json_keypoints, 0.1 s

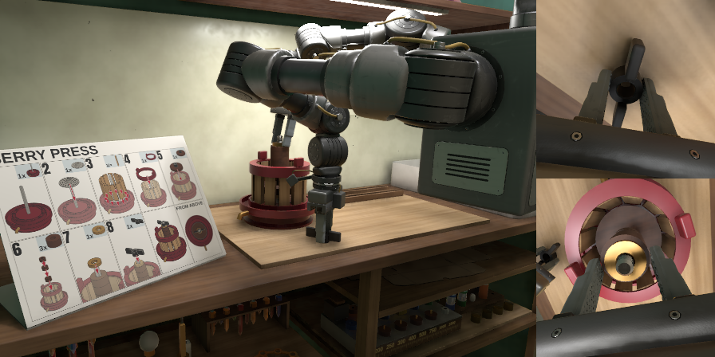R 618 86 1037, 4 21 -98, 99 -17 0, 51. L 409 117 827, 1 0 -100, 39 -92 0, 31. Base. Camera -278 831 1169, 77 -60 -20, -61 -79 2
{"right": {"points": [613.8, 60.4, 1153.8, 583.3, 91.6, 1036.5, 653.4, 79.5, 1036.6]}, "left": {"points": [408.8, 117.2, 947.5, 419.4, 93.4, 827.5, 399.5, 140.8, 827.4]}, "base": [0.0, 0.0, 0.000]}

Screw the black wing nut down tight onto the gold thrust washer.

{"right": {"points": [613.3, 59.6, 1157.7, 582.7, 90.9, 1040.4, 652.9, 78.8, 1040.5]}, "left": {"points": [408.6, 117.5, 952.4, 413.4, 107.9, 832.4, 405.6, 126.4, 832.3]}}
